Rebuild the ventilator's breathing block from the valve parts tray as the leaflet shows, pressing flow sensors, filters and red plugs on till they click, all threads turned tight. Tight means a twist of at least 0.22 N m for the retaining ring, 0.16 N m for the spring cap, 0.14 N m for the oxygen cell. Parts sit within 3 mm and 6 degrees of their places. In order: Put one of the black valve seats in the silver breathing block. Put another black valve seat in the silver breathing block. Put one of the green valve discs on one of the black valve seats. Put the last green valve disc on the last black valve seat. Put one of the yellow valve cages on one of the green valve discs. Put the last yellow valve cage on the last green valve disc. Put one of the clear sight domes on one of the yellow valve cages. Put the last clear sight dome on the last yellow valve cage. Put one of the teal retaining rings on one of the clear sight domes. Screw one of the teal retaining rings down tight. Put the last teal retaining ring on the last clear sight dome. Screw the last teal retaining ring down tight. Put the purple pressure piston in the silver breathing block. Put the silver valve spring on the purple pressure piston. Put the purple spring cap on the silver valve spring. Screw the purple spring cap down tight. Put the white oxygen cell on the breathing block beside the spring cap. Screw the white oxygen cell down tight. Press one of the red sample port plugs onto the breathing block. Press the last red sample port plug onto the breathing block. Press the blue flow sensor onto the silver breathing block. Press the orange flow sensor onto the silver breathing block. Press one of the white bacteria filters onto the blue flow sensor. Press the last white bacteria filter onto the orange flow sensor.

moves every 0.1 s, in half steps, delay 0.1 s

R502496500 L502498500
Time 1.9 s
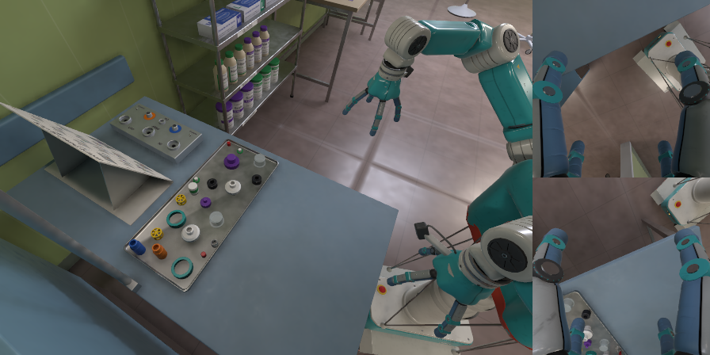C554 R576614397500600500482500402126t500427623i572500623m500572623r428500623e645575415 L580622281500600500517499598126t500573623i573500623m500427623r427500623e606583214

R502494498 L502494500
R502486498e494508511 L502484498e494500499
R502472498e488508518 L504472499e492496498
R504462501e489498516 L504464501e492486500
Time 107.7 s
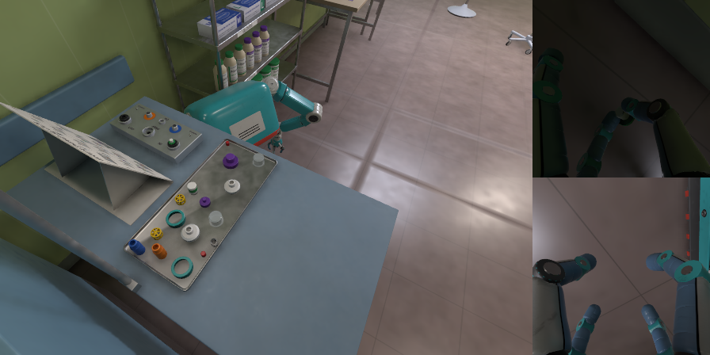C554 R528846571500600500406500533070t500458623i541500623m500542623r458500623e578743554 L298861440463593506427467559007t500510623i576500622m500489623r421500621e369760422

L485432462494534501500
L490432461494532501500
L496432462494532501500e498438459
L506432462496534501500
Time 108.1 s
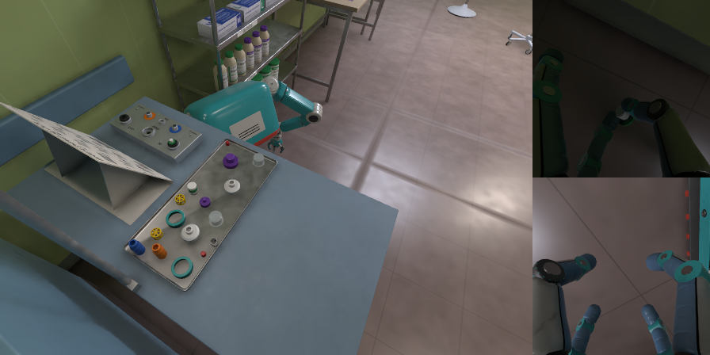C554 R528846571500600500406500533070t500458623i541500623m500542623r458500623e578743554 L295846431464593510444470577007t500510623i576500622m500489623r421500621e366746412

L516434462496534501500
L528438465493534503500
L541444468493534503500
L556454475494534501500
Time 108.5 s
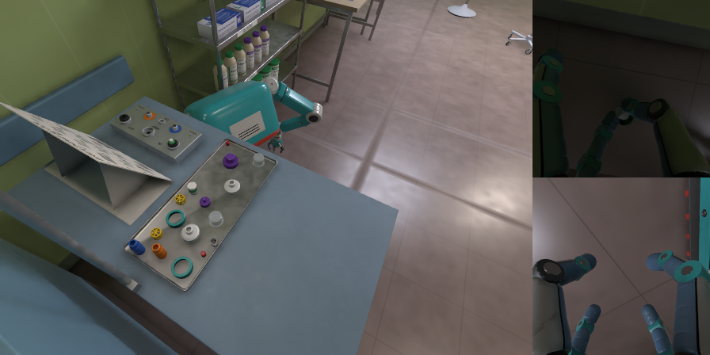C554 R528846571500600500406500533070t500458623i541500623m500542623r458500623e578743554 L299833424466593515466473590007t500510623i576500622m500489623r421500621e370731403

L565466481494534501500
L572476488496534501500
L575484493496534501500
L576490497494532501500
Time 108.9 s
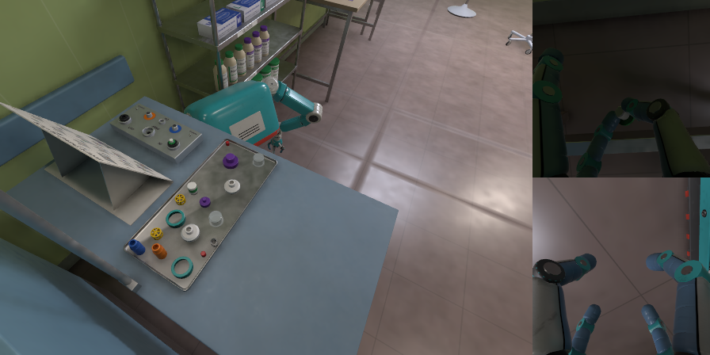C554 R528846571500600500406500533070t500458623i541500623m500542623r458500623e578743554 L314826420469593519491477597007t500510623i576500622m500489623r421500621e379722397

L577496502493534503500
L578502506496534501500
L578504508494534501500
L575508513494532501500
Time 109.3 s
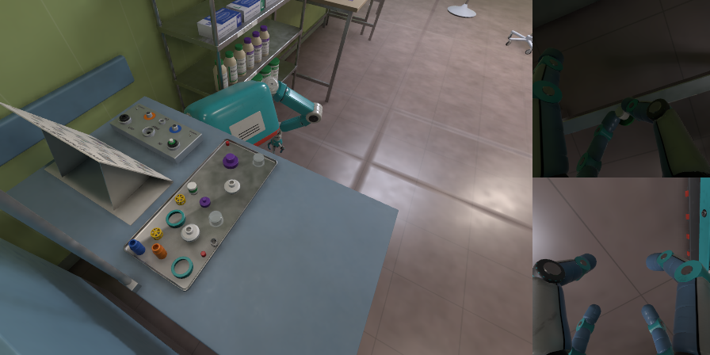C554 R528846571500600500406500533070t500458623i541500623m500542623r458500623e578743554 L331826420473594522516482597007t500510623i576500622m500489623r421500621e387717394

L574512515496532501500
L574514519496534501500
L573518521494534501500
L571520523493534503500
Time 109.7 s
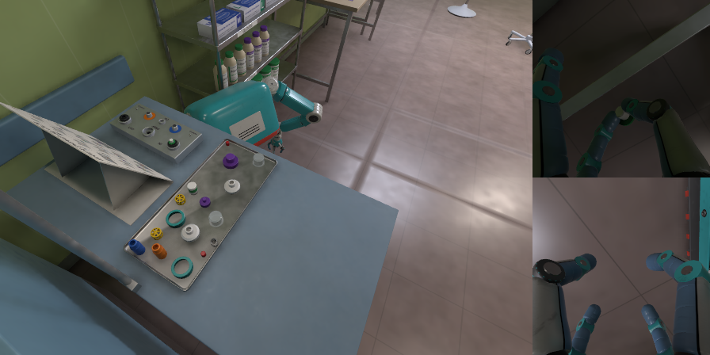C554 R528846571500600500406500533070t500458623i541500623m500542623r458500623e578743554 L347829424478594524540487591007t500510623i576500622m500489623r421500621e394717393

L569522524493534503500
L568524526494534501500
L566526528494532501500
L566526528494532501500
